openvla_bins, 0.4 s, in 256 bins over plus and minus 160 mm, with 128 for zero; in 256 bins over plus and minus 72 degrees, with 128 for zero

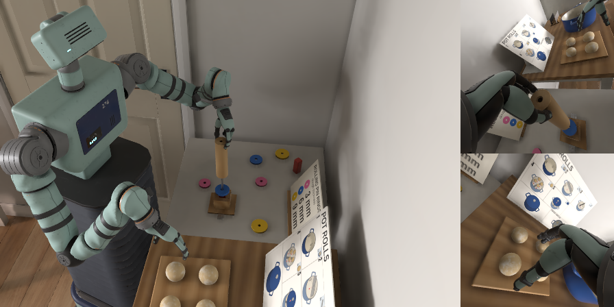R -169 266 1204, -1 73 69, 90 30 -31, 81, tips 13 -10 103, 18 89 104, 3 90 105. L -29 -37 1413, -20 81 56, -59 -56 59, 23, tips 12 -15 104, 13 -63 105, 5 -38 53. Base. Camera 1262, 0 -73 -69

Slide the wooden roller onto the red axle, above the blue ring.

128 128 128 128 128 128 255 128 128 128 128 128 128 128 128 128 127 165 162 128 128 128 24 128 128 128 128 128 128 128 128 128 128 128 128
